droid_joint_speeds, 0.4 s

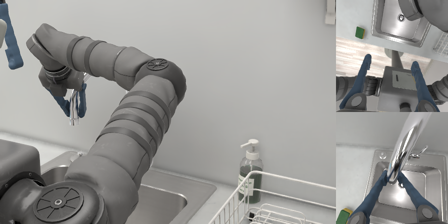R joints 107 0 -90 79 -134 95 -141, 618 146 242, 56 14 -82, 24 -97 0, 19. L joints 139 36 -83 103 -97 145 -155, 313 136 443, 0 0 -100, 4 -100 0, 124. Camera -430 -594 677, 86 39 -33, 41 -91 2

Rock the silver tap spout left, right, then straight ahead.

[-0.03, 0.57, 0.05, 0.58, 0.03, -0.04, -0.10, 0.86, 0.00, 0.00, 0.00, 0.00, 0.00, 0.00, 0.00, 0.00]
